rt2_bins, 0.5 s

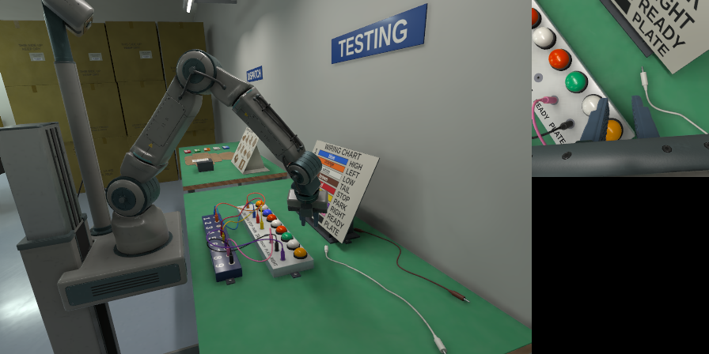R 550 -115 127, 24 39 -89, 84 -55 -2, 27. Base. Camera 195 -852 514, 28 92 -28, 95 -30 -6

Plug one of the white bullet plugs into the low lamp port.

0 158 112 85 160 104 129 191 128 128 128
